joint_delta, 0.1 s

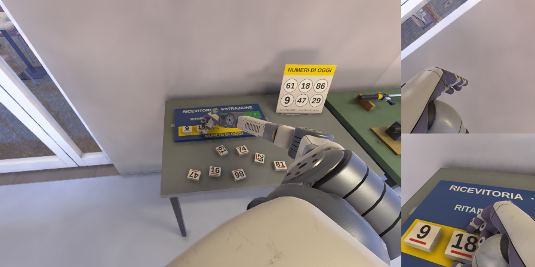R joints 19 54 -34 65 87 -17 24, 606 -470 36, 35 53 -77, 83 -56 0, 32, tips 15 14 124, 15 79 125, 6 44 67, -10 42 58, -22 41 53. L joints 42 24 -17 129 -139 55 -73, 528 48 593, 21 -97 11, -98 -21 -4, 96, tips 15 12 123, 21 -106 124, 4 -106 125, -13 -107 122, -28 -104 102. Torso joints 919. Base. Head -40 48. Camera 111 -50 711, 52 -43 -74, -64 -77 0

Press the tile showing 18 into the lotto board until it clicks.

R500502499503496500506501t500499500i500501500m500500506r500499504l500500504 B500500500
